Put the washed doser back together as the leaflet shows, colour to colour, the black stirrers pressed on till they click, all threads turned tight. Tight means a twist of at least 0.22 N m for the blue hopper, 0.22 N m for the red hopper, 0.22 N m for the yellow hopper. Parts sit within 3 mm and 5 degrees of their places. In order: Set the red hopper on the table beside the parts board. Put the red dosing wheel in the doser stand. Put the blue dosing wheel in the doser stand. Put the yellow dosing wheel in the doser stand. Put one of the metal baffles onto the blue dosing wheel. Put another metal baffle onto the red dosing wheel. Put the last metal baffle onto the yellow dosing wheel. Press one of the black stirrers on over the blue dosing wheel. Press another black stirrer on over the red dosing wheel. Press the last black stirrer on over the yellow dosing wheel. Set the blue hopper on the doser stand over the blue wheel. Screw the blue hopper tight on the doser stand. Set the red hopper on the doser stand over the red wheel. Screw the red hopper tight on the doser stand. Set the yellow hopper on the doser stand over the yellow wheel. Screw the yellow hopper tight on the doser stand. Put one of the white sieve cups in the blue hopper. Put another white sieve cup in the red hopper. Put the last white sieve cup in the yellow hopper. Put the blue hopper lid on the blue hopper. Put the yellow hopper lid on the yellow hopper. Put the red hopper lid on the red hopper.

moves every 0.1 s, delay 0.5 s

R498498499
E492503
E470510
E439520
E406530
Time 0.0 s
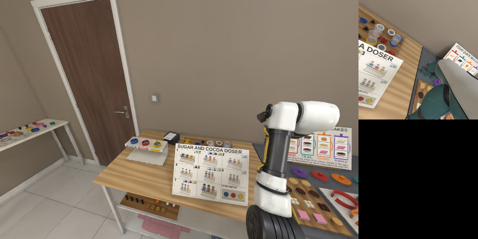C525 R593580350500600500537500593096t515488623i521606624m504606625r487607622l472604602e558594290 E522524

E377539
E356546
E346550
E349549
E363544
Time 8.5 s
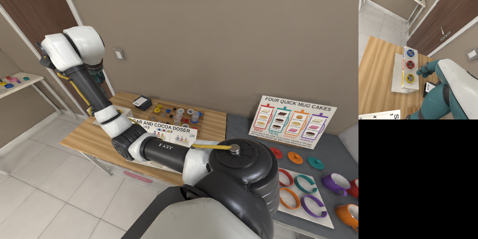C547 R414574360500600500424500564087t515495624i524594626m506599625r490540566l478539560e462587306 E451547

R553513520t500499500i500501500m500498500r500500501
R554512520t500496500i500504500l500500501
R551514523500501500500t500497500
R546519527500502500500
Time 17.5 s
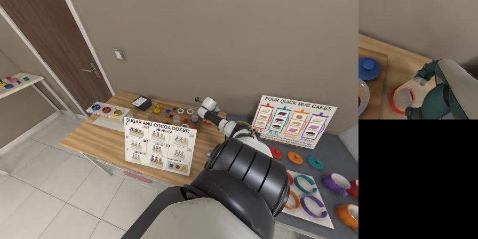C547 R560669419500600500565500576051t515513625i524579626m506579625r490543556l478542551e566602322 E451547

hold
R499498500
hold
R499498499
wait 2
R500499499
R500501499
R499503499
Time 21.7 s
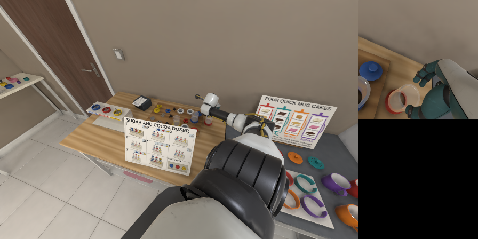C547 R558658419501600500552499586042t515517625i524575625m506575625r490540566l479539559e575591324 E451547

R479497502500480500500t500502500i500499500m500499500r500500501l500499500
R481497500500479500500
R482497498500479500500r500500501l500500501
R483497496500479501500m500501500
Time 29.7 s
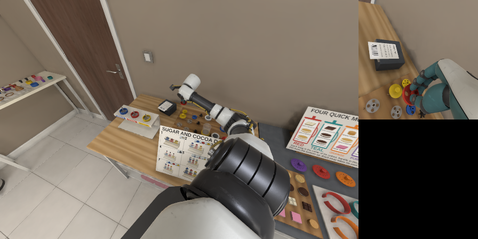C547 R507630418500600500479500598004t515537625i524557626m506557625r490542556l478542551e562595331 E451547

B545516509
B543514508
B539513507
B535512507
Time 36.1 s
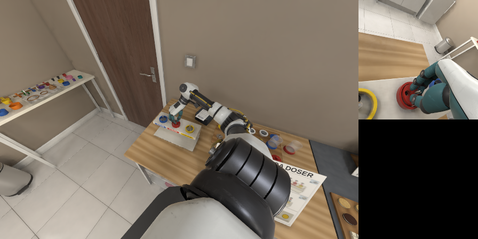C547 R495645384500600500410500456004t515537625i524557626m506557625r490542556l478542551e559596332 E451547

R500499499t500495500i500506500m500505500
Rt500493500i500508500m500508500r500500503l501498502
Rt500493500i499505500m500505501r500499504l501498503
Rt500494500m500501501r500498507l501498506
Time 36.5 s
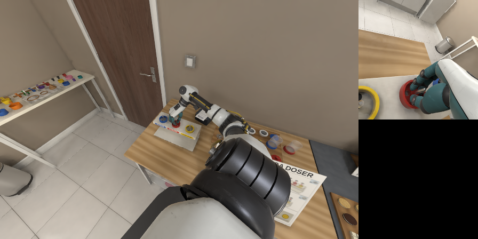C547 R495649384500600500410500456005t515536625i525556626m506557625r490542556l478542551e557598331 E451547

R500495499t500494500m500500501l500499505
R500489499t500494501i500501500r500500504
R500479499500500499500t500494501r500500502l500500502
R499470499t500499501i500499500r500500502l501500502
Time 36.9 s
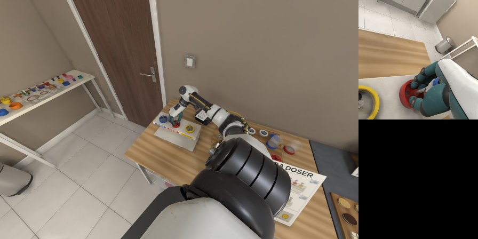C547 R495649384500600500410500456014t515533624i524563626m506563625r490542558l478541552e557598331 E451547

R499468501500505500500t500499500i500502500m500503500
R499471505500512500500t500501500
R501477510500518500500r500500501
R502482515500520500500
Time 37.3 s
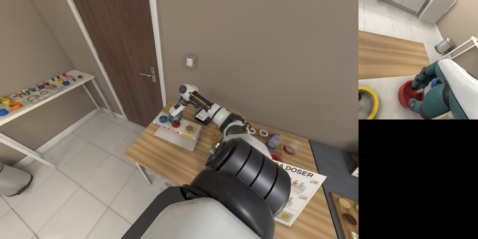C547 R495647384500600500410500456020t515528624i523564626m506563626r490541564l478539558e558597331 E451547

R503486519500520500500
R504490521500520500500
R505493522501520500500
R506496522501521500500
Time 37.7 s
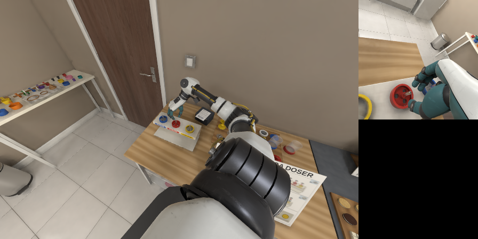C547 R495636386501600500406501465023t515527625i523566625m506566626r490540565l479539559e562590334 E451547

R506499521501521500500
R507501521500521500500
R507503520500520500500
R508505519501520500500
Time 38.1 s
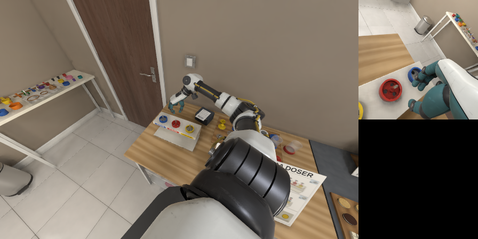C547 R496631394501600499400501492023t515527625i523566626m506566626r490540566l479539559e566584334 E451547

R509507517501521500500
R511508516501521500500
R513509516501521500500
R515510515501520500500
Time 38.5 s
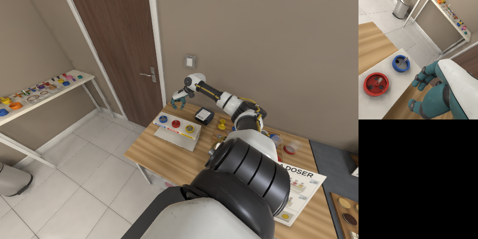C547 R499632403501600499402501520023t515527625i523566626m506566626r490540566l479539559e567583334 E451547

R516510514500520500500
R517510512500520500500
R520511511500521500500
R522512511501521499500
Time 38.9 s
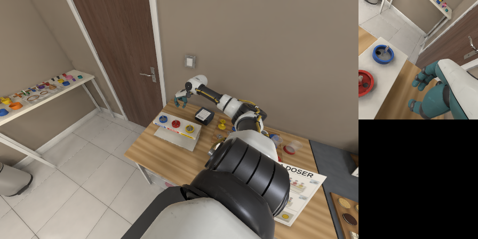C547 R503635410500600500412500547023t515527625i523566626m506566626r490540566l479539559e568585333 E451547

R523511510501521499500
R524511508501521500500
R526511507500521500500
R528511507500520500500
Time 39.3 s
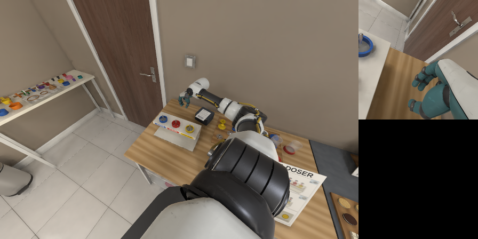C547 R509640416500600499428500570023t515527625i523566626m506566626r490540566l479539559e568587332 E451547

R528510506500520500500
R530509505501521499500
R530508504501521499500
R532508503500521499500
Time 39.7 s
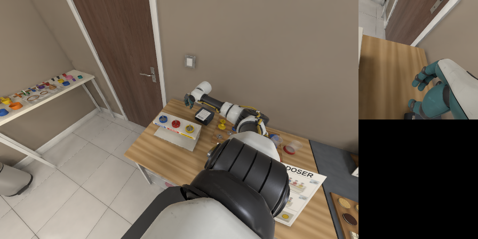C547 R519645421500600500451500587023t515527625i523566626m506566626r490540566l479539559e570588330 E451547

R532507502500521500500
R533506502500521500500
R534505501500520500500
R535505500500520499500
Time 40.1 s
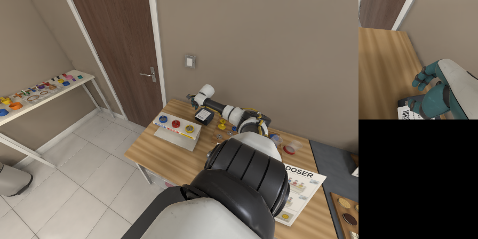C547 R530649424500600500477500597023t515527625i523566626m506566626r490540566l479539559e572589328 E451547

R536505499500521499500
R536505498500521500500
R537504496500521500500
R537504495501521499500
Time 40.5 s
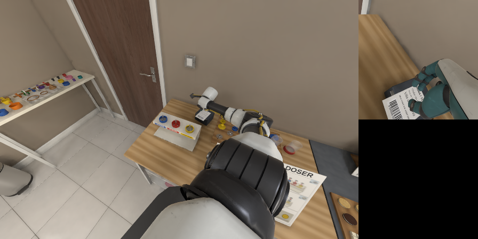C547 R543653426500600500506500600023t515527625i523566626m506566626r490540566l479539559e573589327 E451547

R538505493500521499500
R538506492500521500500
R538505490500520500500
R538506488500521499500
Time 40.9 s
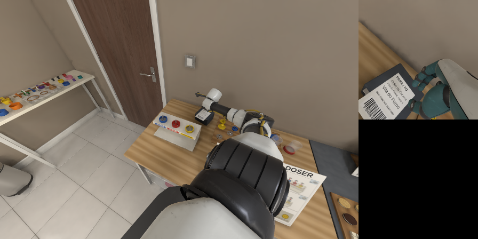C547 R557656426500600500533501594023t515527625i523566626m506566626r490540566l479539559e574589326 E451547

R539506485500521499500
R538506482500521500500
R538505480500520500500
R537505478500521499500
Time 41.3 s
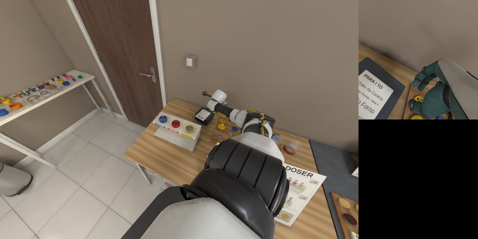C547 R571658425500600500556500583023t515527625i523566626m506566626r490540566l479539559e574589326 E451547

R528503481500516499500
R515500488500509499500
hold
hold
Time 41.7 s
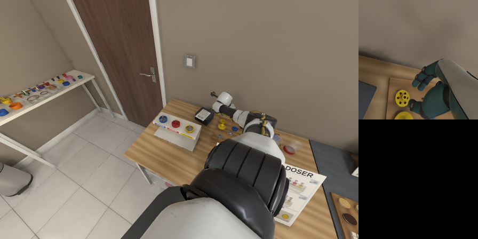C547 R588662419500600500579500561023t515527625i523566626m506566626r490540566l479539559e576588325 E451547

hold
hold
hold
R498497497
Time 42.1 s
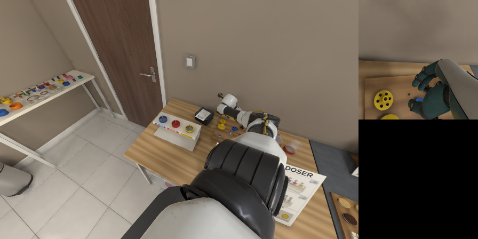C547 R598664414500600500589500546023t515527625i523566626m506566626r490540566l479539559e577587324 E451547

hold
R498497497
hold
hold
hold
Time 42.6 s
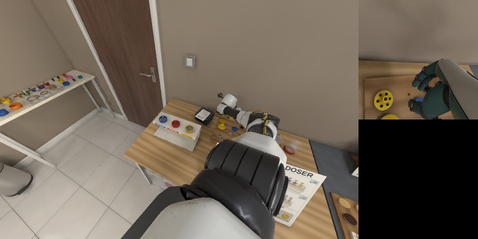C547 R598664414501600500589500546023t515527625i523566626m506566626r490540566l479539559e577587324 E451547

R512500487500508500500
R525504476500516500500
R529509469500518500500
R522512471500515500500
R513514477500511500500
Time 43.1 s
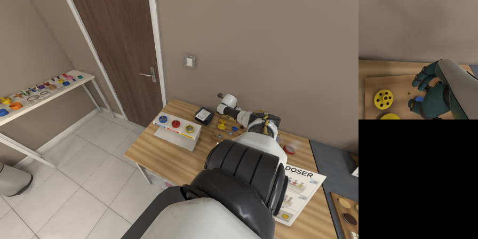C547 R598664414501600500589500546023t515527625i523566626m506566626r490540566l479539559e578587324 E451547

R506513484500507500500
R500509491500503500500
R498503495
R498500497
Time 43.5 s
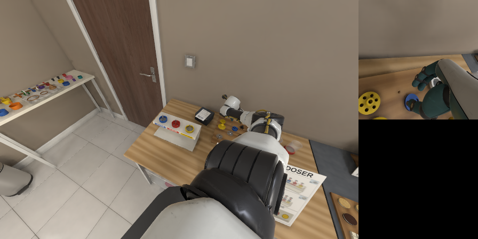C547 R605666407500600500595500531023t515527625i523566626m506566626r490540566l479539559e580585323 E451547

hold
hold
hold
R498499499
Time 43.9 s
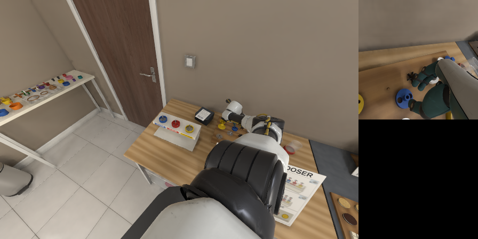C547 R609672401500600500598500520023t515527625i523566626m506566626r490540566l479539559e580588321 E451547

R497503499
R497509499
R497512499
R497512499
R498510499t500506500i500495500m500494500
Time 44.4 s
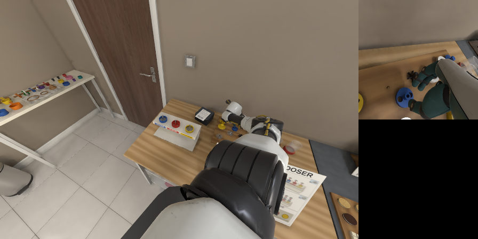C547 R609673401500600500598500520023t515527625i523566626m506566626r490540566l479539559e580589320 E451547

R498507498
R498503498t500506500i500494500m500494500
Rt500505500i500494500m500494500
Rt500505500i500494500m500494500
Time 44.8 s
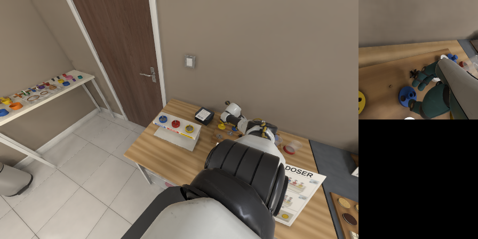C547 R609677401500600500598500520023t515527625i523566626m506566626r490540566l479539559e576595320 E451547

R499498497t500505500i500494500m500499500
Rt500501499i500494499m500501499
Rt500505498i500498499m500496498
Rt501509497i499497498m500493497r500500497l500500498
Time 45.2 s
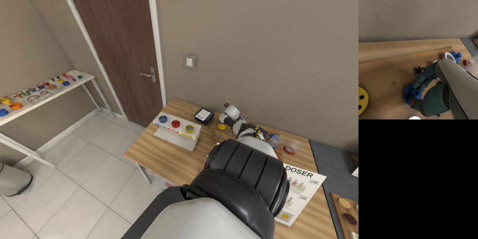C547 R609681401500600500598500520013t515533625i523561626m506561626r490540566l479539559e571599321 E451547

Rt501509498i499499499l500500497
R499495498i499498499m499494498r500500497
R499490498t501510497i499497499r500500497l501500497
R497483500m499494498r500500497
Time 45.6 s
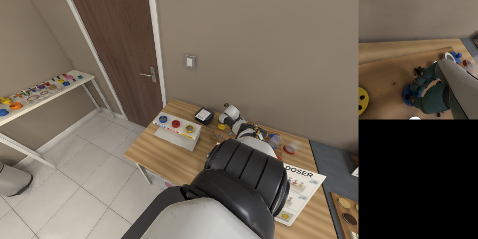C547 R609681401500600500598500521007t515535625i524556626m506559626r490540566l479539559e571600321 E451547

R492477504501498500500t500510497i499496499l501501498
R482473509500496500500r500501497l500501498
R469470516500494500500i499495498m500494497l500500498
R458469520500493500500t499510497r500501497l500500498
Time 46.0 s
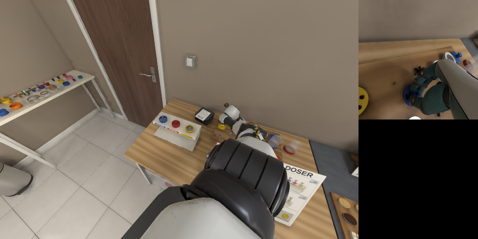C547 R609681401500600500598500520006t515535625i524556625m507558626r490540563l479539557e571599321 E451547

R452469521500492500500l500501498
R450470519500492500500r500501498
R449470517500492500500
R450470514500492500500
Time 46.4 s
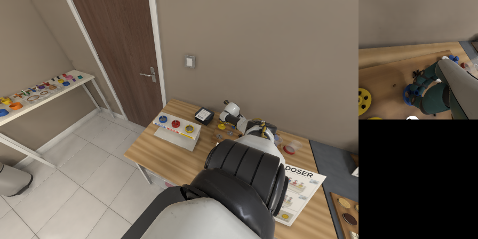C547 R606674403500600500597500523005t516536624i524556626m506557626r490540560l479540554e577593321 E451547

R450469513500491500500r500501499l500501499
R451467512500491500500
R451466511500491500500
R451465509500491500500
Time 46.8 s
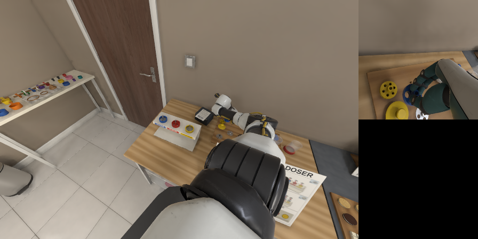C547 R589663411500600500595500533005t516536625i524555625m506557625r490541557l478541552e576589324 E451547

R452465507500490500500
R451464505500490501500
R452464503500490500500
R451466500499491500500
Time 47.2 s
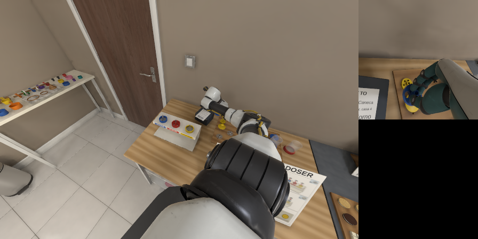C547 R569652417501600500590499543005t516536625i524555625m506557625r490542556l478542551e571591327 E451547

R450468498500491500500t498511496i499496499
R449472496500490500500
R447476493500490500500
R445481489500490500500
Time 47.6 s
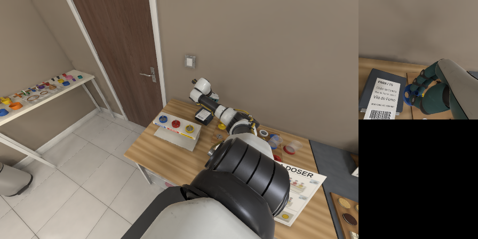C547 R550638420500600501584499555005t516536625i524555625m506557625r490543556l478542551e563594330 E451547

R445487486500490500500t499507498i500497499m500495498
R445493482500490500500l500500501
R446499479500490500500r500500501
R446503476500490500500
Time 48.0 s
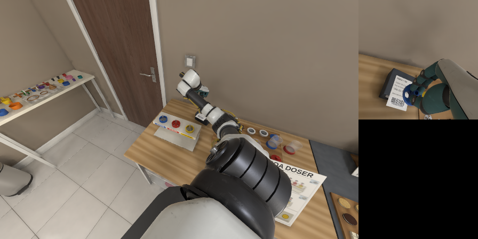C547 R531626419500600500576499565005t515537624i524556625m506557626r490543556l478542551e549600333 E451547

R447507475500490500500
R449509473500490501500
R450512471500490501500
R456514473500489500500
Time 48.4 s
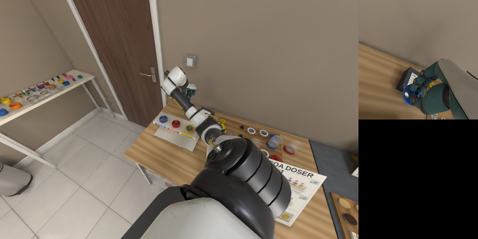C547 R510621414501600500566500575005t515536624i524556625m506557626r490543556l478542551e531606332 E451547

R462517476500489500500
R474518482500491500500
R485517489500494500500
R494512494500496500500
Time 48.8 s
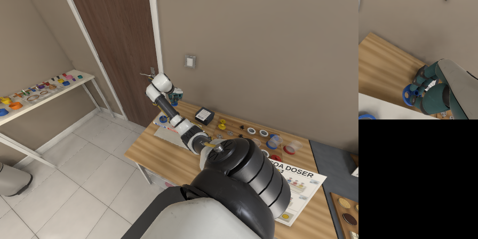C547 R489624405500600500555500583005t515536624i524556625m506557626r490543557l478542552e516612325 E451547

R498506497
hold
R500498499500500501500
hold
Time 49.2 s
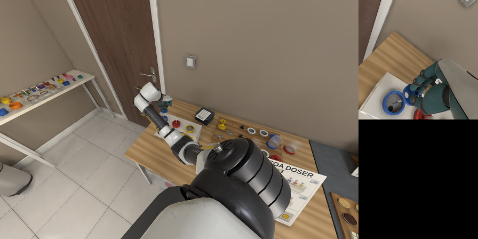C547 R475630396500600500544500590005t515536624i524556625m506557626r490543557l478542552e506618315 E451547

hold
hold
hold
hold
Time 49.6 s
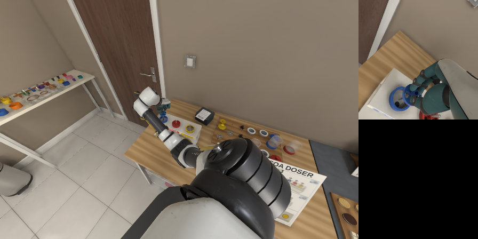C547 R472634395501600500540500592005t515536624i524556625m506557626r490543557l478542552e506619313 E451547

R501499499
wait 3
R500500498
R499501498
R499504498
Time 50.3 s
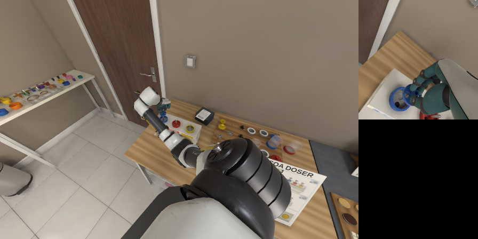C547 R472634395500600500540500592005t515536624i524556625m506557626r490543557l478542552e507619313 E451547

R499506499t501508498i499496499m500496499
R500510499
R500513498
R501518498
R500520498
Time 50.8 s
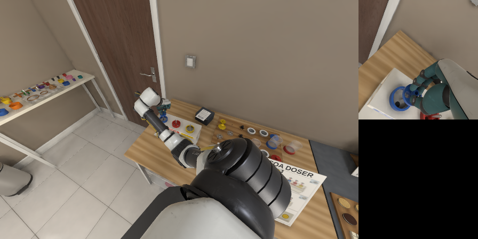C547 R472635395500600500540500592005t515536624i524556625m506557626r490543557l478542552e507620313 E451547

R500517499
R500514499
R501510499
R501507498t500506498i499497498m500497498
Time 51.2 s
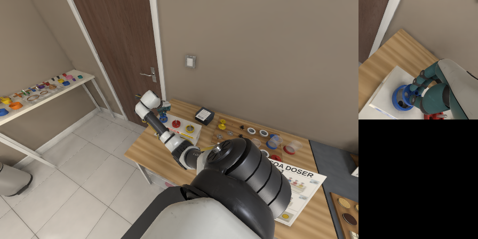C547 R472640395500600500540500592005t515536625i524556626m507557626r490543557l478542552e507620312 E451547

R500503498t500502500i500499500m500499500
R500501499t500499500i500501500m500501500
Rt500497500i500503500m500504500
Rt500495500i500505500m500506500
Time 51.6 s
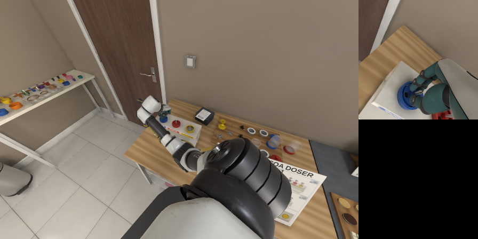C547 R472648395500600500540500592005t516536625i524556626m507557626r490543557l478542552e509622310 E451547

Rt499493500i500508500m500508500r500500503l501498502
Rt499493500m500507500r500500504l500499502
Ri499504500r500499504l501498505
Rt499494499m499506500l500500504
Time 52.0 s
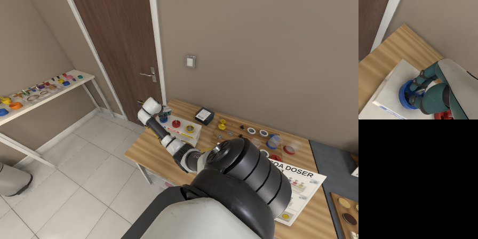C547 R472649395500600500540500592006t516535625i524556626m507557626r490543557l478542552e509623309 E451547

R500496499t499494500m499505501r500497504
R500489499l500500502
R500479499t500499501i501500500m500503501r500499504l501499503
R500470498t501507499i500496499m500498499r500501500l501499501
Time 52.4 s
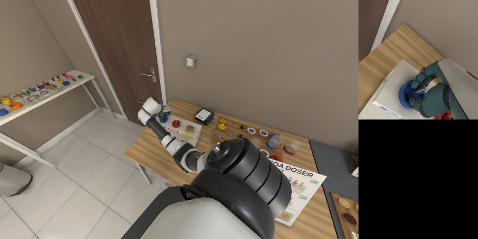C547 R472649395500600500540500592015t515532624i524562625m507562625r490542559l478540553e509622310 E451547

R506462501t501501500i500502500m501499500r500501501l500500501
R516457508l500500501
R527456517500501500500
R536461523500502500500t500498501
